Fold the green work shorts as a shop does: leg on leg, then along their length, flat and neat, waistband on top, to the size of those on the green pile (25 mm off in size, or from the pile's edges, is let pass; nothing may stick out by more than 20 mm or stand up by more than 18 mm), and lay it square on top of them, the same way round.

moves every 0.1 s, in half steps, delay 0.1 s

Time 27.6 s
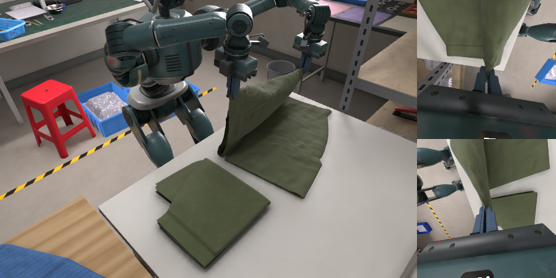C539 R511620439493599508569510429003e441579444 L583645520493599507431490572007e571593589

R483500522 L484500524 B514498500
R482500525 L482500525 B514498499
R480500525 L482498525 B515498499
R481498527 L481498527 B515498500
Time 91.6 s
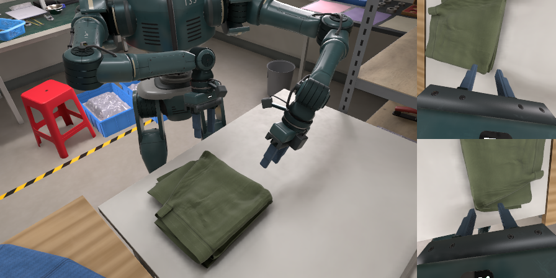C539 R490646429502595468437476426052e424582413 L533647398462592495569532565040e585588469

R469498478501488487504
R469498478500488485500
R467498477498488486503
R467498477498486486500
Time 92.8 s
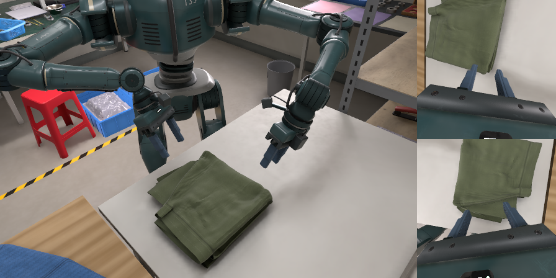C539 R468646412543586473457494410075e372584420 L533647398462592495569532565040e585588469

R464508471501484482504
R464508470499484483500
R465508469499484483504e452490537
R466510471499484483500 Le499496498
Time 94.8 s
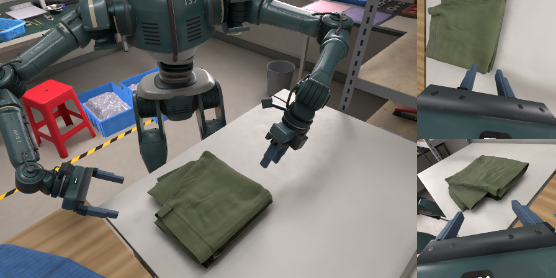C539 R434661383589545509509502400106e354603439 L534647398462592495569532565040e585587469

R482514482501490491504
R482514483501492491500
R485512485500494494500
R492506490498496496500
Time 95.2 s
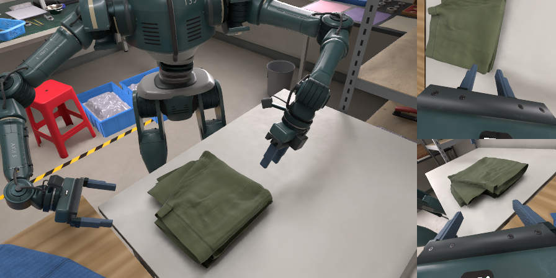C539 R430663379591539515516500401110e360608435 L534647398462592495569532565040e585587469

hold
R500500500
hold
R500500500500500500496
R506498504500500504500
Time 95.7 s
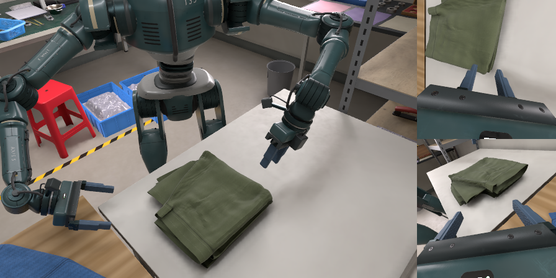C539 R429664378591538516518500402110e362609434 L533647398462592495569532565040e585587469

R510494509497498508491
R514492512494494511500
R516492513493494514489
R517490515493494516500
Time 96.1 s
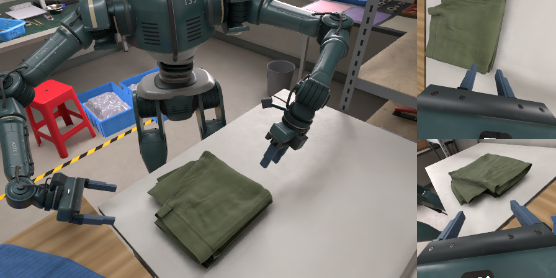C539 R431663380588544517520498402097e360607435 L533647398462592495569532565040e585587469

R518490517493494516493
R519490516492494516500
R522490517492492518492
R523488519492492518500
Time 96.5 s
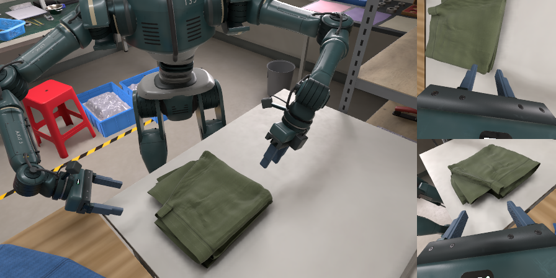C539 R436660383581556518525495403084e358602435 L533647398462592495569532565040e585587469

R523490519491492519492
R521492519491492521500e501468487
R524492521491492521492e505468485
R524494521489490522500
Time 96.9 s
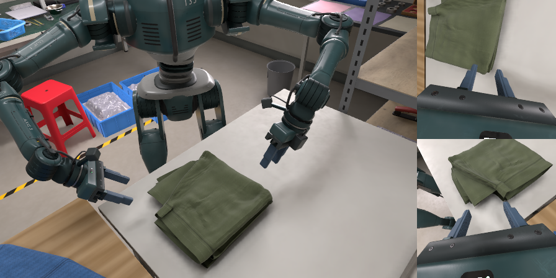C539 R440659387571568519531493405067e357596433 L533647398462592495569532565040e585588469

R525496520489490522492
R525498520490490524500
R525500520490490524491
R524502521489490522500
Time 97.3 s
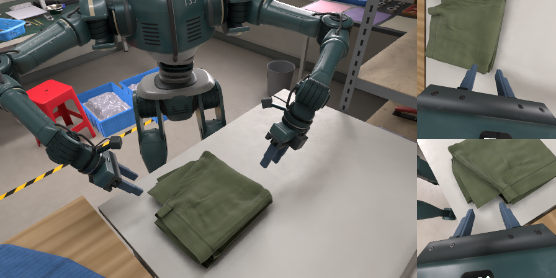C539 R446658392557580518540492408051e360591430 L533647398462592495569532565040e585588469

R524504521489492522492
R524506521490492524500
R523508519492490523492
R523510519491490521500
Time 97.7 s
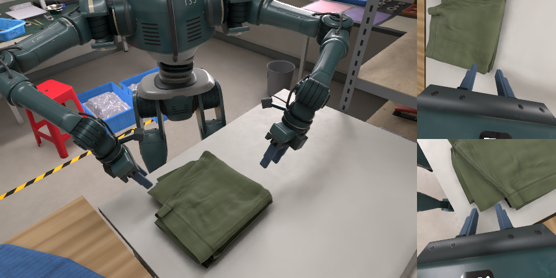C539 R451659396541590514547493412034e365587425 L533647398462592495569532565040e585588469

R523512519491492521492
R523512519491492521500
R522512517491492521493
R519514516491492519500
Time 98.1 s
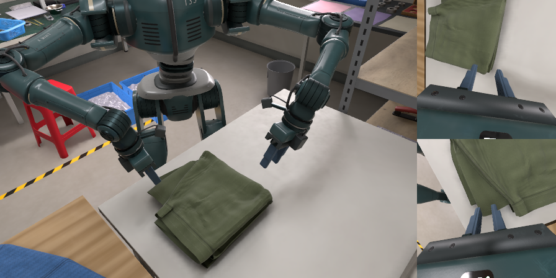C539 R456661400526596510553495415018e374585420 L533647398462592495569532565040e585588469

R518514517491492519495
R517514515492492516500
R519514514493494516497
R516514513493494516500e544488486
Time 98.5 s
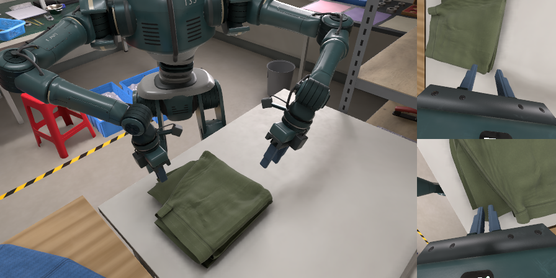C539 R460664403512599505558497419006e383583416 L533647398462592495569532565040e585588469

R515510511493494514495e545490488
R513510510495494513500
R510510509496496510500
hold
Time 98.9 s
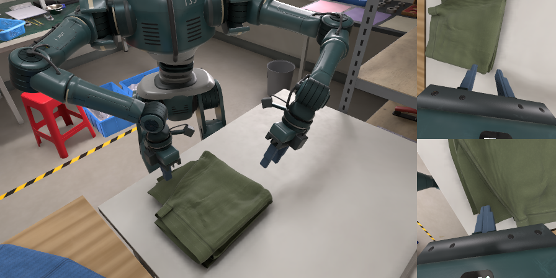C539 R463667405502600501562500422000e393582413 L533647398462592495569532565040e585587469

R503500501
R500500500500500500500
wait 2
R500504500
R501508502500498500500
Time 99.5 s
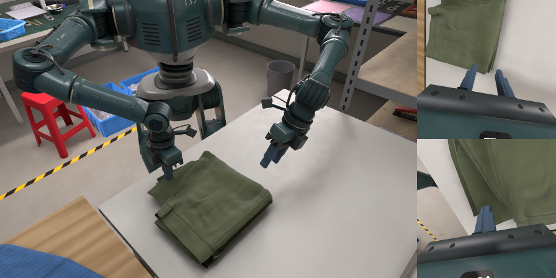C539 R464667406500600500562500422000e395582413 L533647398462592495569532565040e585588469

R501512502
R501512502
R500512500
R500512500
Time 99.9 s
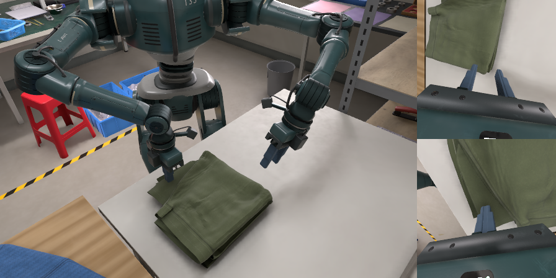C539 R464669406500600500563500422000e395583413 L533647398462592495569532565040e585588469

R500512500
R500512500
R500510500
R500510500
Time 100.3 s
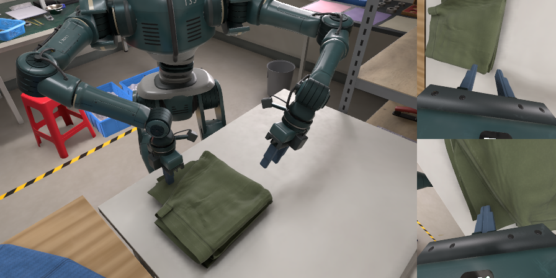C539 R464672406500600500563500422000e396585413 L533647398462592495569532565040e585588469

R500510500
R500508500
R500508500
R500508500
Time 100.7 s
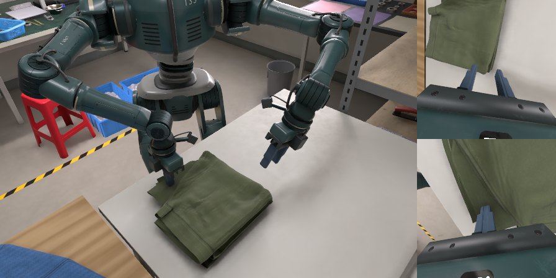C539 R464674406500600500563500422000e396586413 L533647398462592495569532565040e585588469

R500508500
R500508500
R500498500
hold
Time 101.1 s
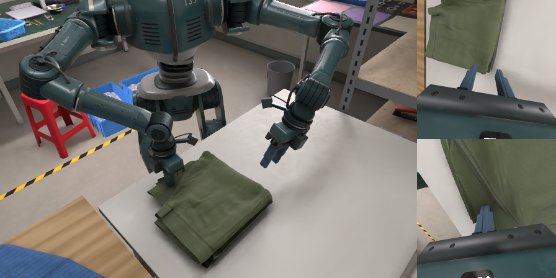C539 R464675406500600500563500422000e397587413 L533647398462592495569532565040e585588469

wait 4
R500502500
hold
hold
R501502502
R503502503
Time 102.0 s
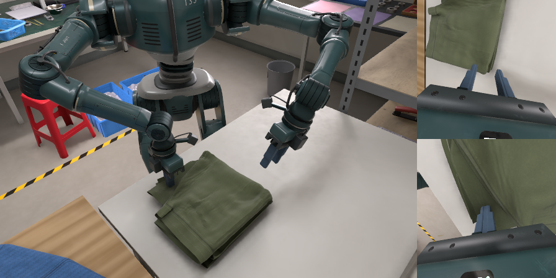C539 R464675406500600500563500422000e396586413 L533647398462592495569532565040e585588469

R504502505
R504500505
R504502505
R503502503
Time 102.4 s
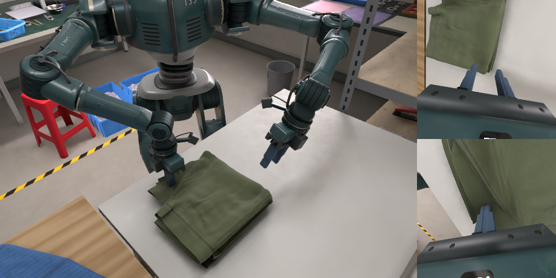C539 R464675407500600500563500422000e397586413 L533647398462592495569532565040e585588469

R503502503
R503500503
R503500503
R503502503
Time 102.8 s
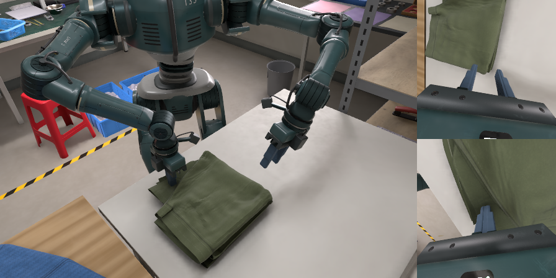C539 R465675407500600500563500422000e398587413 L533647398462592495569532565040e585588469

hold
hold
R500500500
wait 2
R503500501
R503502503
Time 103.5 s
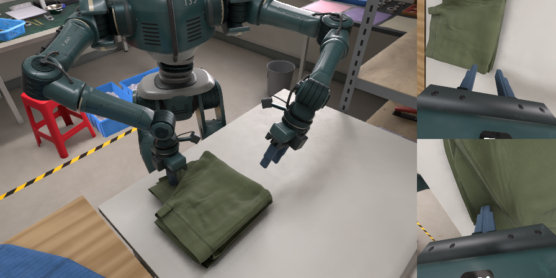C539 R466675408500600500563500422000e398587412 L533647398462592495569532565040e585588469

R504502505
R504500505
R504500505
R503502503
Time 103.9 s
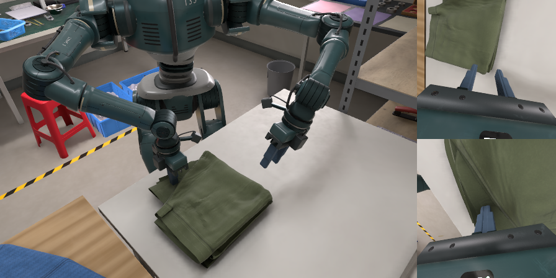C539 R466675408500600500563500422000e399587412 L533647398462592495569532565040e585588469

R503502503
R503502503
R504500505
R504500505
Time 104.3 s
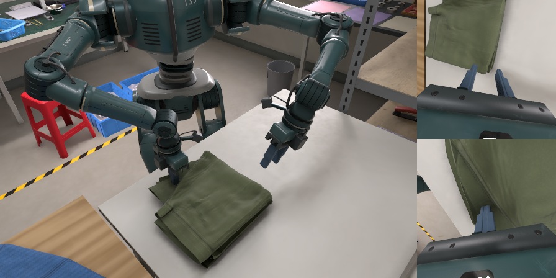C539 R467675409500600500563500422000e399587412 L533647398462592495569532565040e585588469

R503502503
hold
hold
hold
R500494500
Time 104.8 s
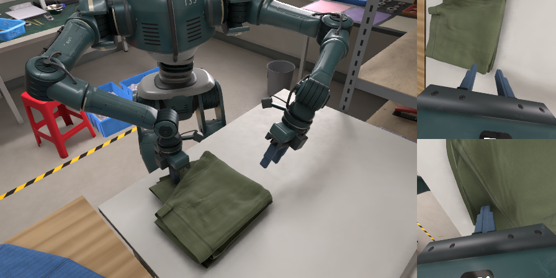C539 R467675409500600500563500422000e400587412 L533647398462592495569532565040e585588469

R500488500
R500480500
R500474500
R503468501
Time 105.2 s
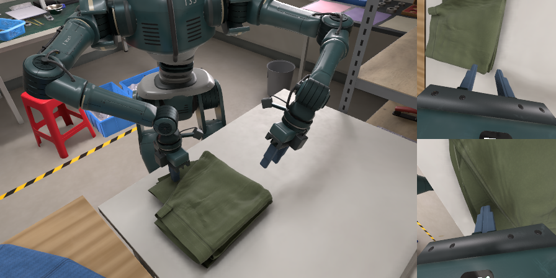C539 R467672410500600500563500422000e399586412 L533647398462592495569532565040e585588469

R506466504501500502500
R507466506
R508468508
R508474508
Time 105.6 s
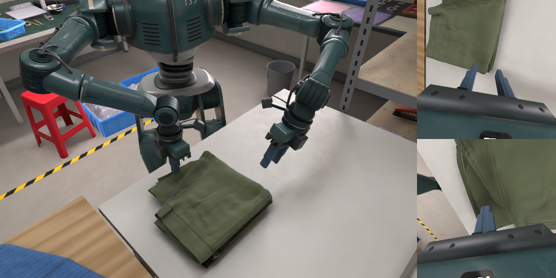C539 R469665411499600500563501422000e399582412 L534647398462592495569532565040e585588469

R507484506
R504494505
hold
hold
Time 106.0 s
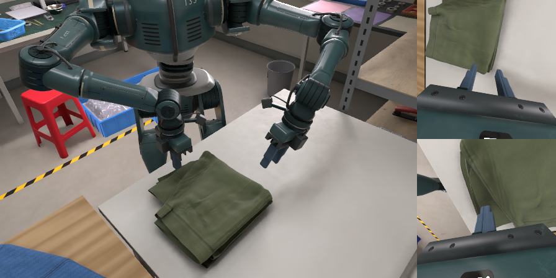C539 R470662412499600500563501422000e400580412 L534647398462592495569532565040e585588469

hold
R507500506500498500500
R516500513
R523502519500498500500
R524502522500498500500
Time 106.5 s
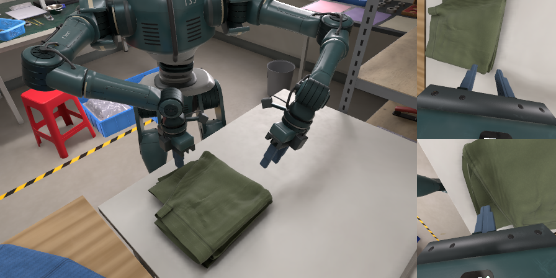C539 R472662413499600500564501423000e401580412 L533647398462592495569532565040e585588469

R528502525499496498500
R529502527
R531502528500498500500
R533502527500496500500
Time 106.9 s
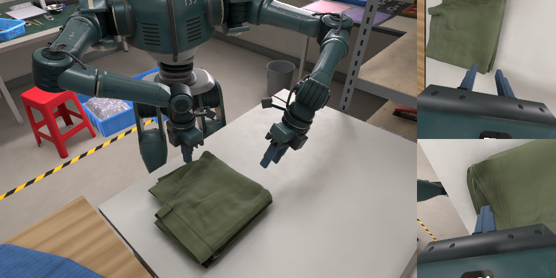C539 R478663419500600500565500424000e407581412 L533647398462592495569532565040e585588469

R534502529500496500500
R532502530500496500500
R531502528
R530502526500498500500
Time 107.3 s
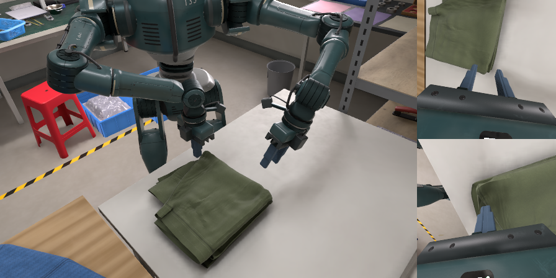C539 R485663425500600500568500426000e414583412 L533647398462592495569532565040e585588469

R528502525500496500500
R527502523
R524502521499498498500
R518500517
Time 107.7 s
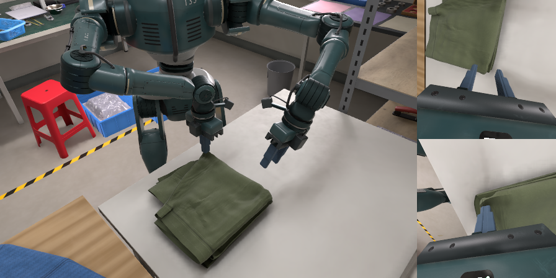C539 R491663431500600500569500428000e421584413 L533647398462592495569532565040e585588469

R510500509500498500500
hold
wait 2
R500502500
R500506500
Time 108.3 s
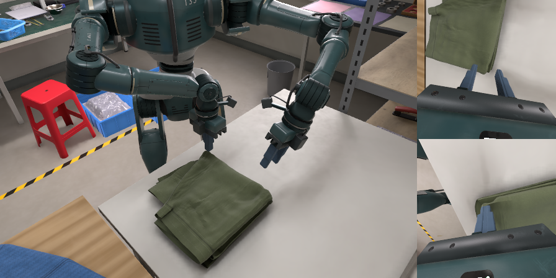C539 R493663432500600500570500428000e424584413 L533647398462592495569532565040e585588469

R502510499
R502512499
R500512500
R500512500e500500500
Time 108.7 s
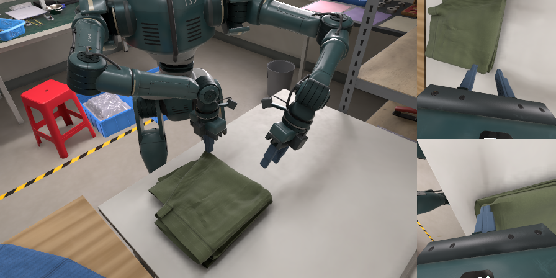C539 R493665432500600500570500428000e425585413 L533647398462592495569532565040e585588469

R500512500e507500501
R500512500
R500512500
R500512500
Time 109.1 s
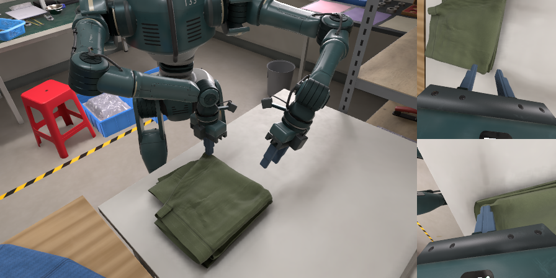C539 R493668432500600500570500428000e425586414 L534647398462592495569532565040e585588469

R500512500
R500512500
R500510500
R500510500
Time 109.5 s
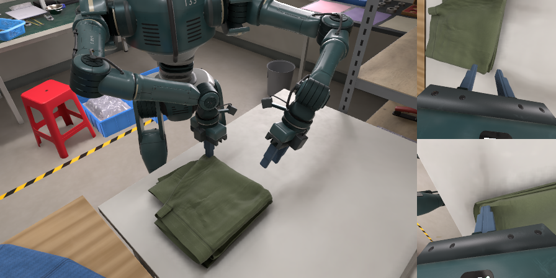C539 R493670432500600500570500428000e426587414 L533647398462592495569532565040e585588469

R500510500
R501510502
R501508502
R500508500
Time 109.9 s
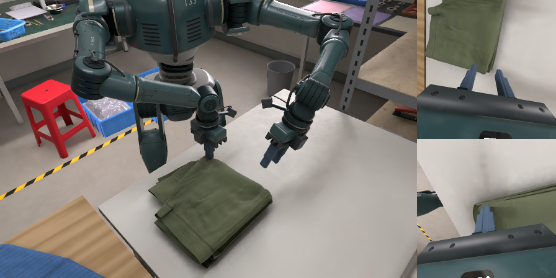C539 R493673432500600500570500428000e426589414 L533647398462592495569532565040e585588469

R499508498
R500508500
R500508500
R500508500
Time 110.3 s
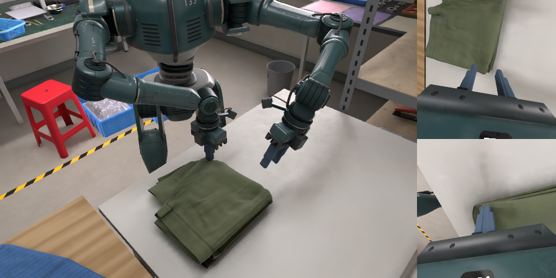C539 R493674432500600500570500428000e426590414 L533647398462592495569532565040e585588469

R500508500
R500508500
R500506500
R498504501
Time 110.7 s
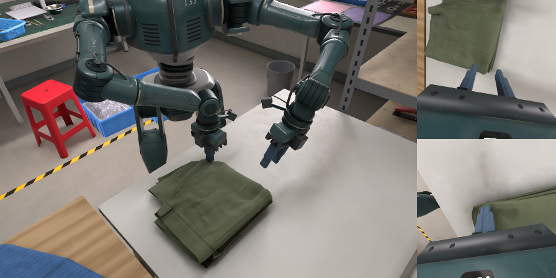C539 R493676432500600500570500428000e427591414 L533647398462592495569532565040e585588469

hold
hold
hold
R501500502502502499500
R501494502
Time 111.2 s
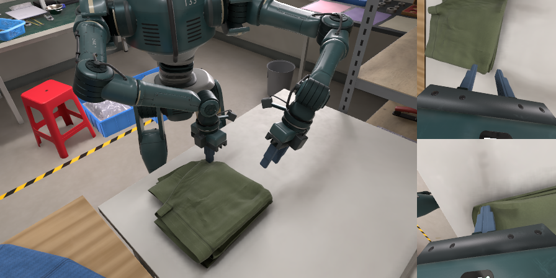C539 R493676432500600500570500428000e426591414 L533647398462592495569532565040e585588469

R500480500
R500468500
R500462500
R500464500
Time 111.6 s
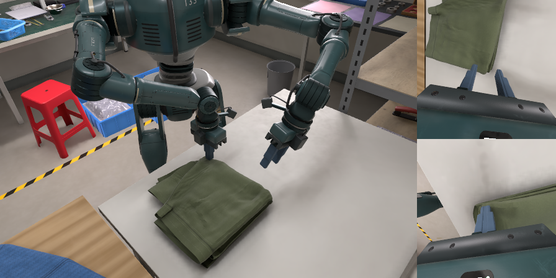C539 R493672432500600500569500428000e426589414 L533647398462592495569532565040e585588469

R497468499
R499474498
R500480500
R500488500
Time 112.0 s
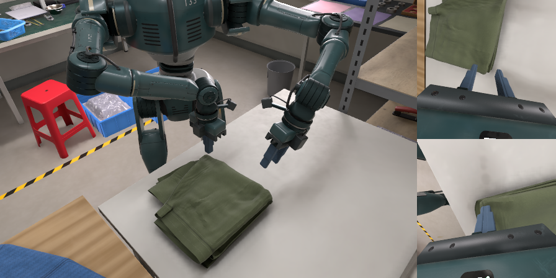C539 R493665432501600500569500428000e424585413 L533647398462592495569532565040e585588469

hold
hold
hold
R496500491500502500500 L499502498502492499500
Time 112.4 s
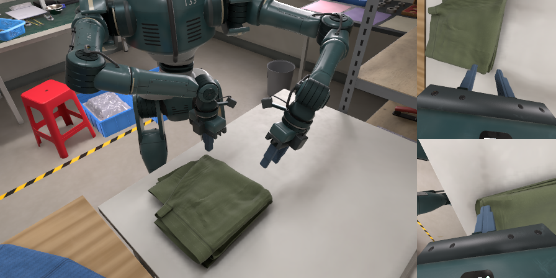C539 R493664432500600500569500428000e424584413 L533647398462592495569532565040e585588469

R491500482 L497506499503484497500
R487500475500504500500 L497508499505480496500
R484500472500506500500 L497508497505478496503
R483500468500506500500 L497510497505474496500
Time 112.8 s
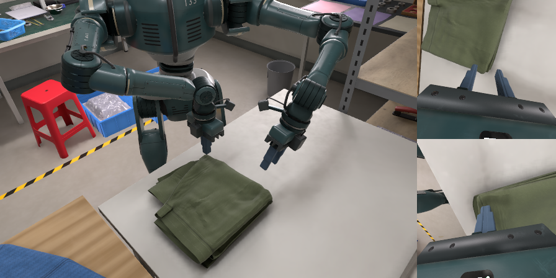C539 R491664428500600500567500426000e422584413 L533649398465593493561529574041e585588469

R482502466500506500500 L497510497507472495500
R481502465500506500500 L497510497507470495500
R480500463498506501500 L495512498507468495500
R480500461498508501500 L497514497507466495500
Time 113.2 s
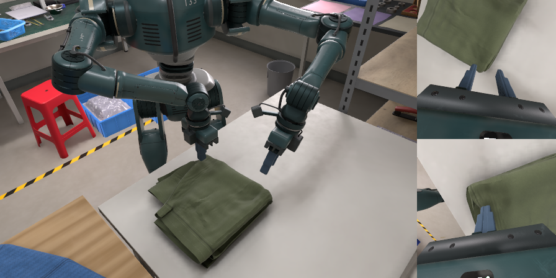C539 R487664421501600500564500423000e417584412 L532651397470595490545523586043e584588468

R479500459501508502500 L497512497508466494503
R476502458501508502500 L497512497508464494500
R475500456500508500500 L495514498508464494500
R475500456500508500500 L496514500508464494500e489494485
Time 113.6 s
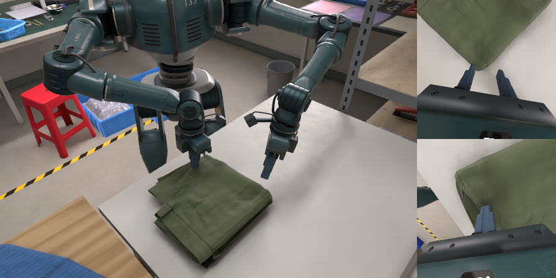C539 R482664412500600500559501419000e412583412 L531654396476596489521516596046e583588466

R477500455500508500500 L497514499508462492503
R477502455500508500500 L497514497508462492500
R477502455500508500500 L496516500508462494500
R477500455500508500500 L495514498508462494500
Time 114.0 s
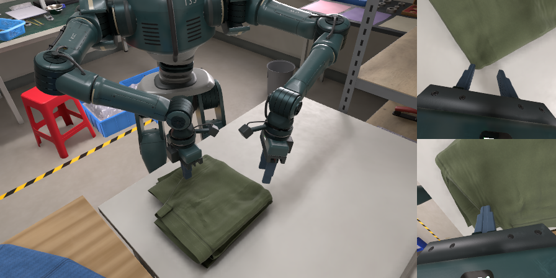C539 R477664402500600501554501416000e407583412 L531657396484598489495510599049e581587463

R478500457498508501500 L496514500508464494503
R478500457498508501500 L497514499508464494500
R478500457500508500500 L497512499508466492500
R479500459500508500500 L496512500508466492500
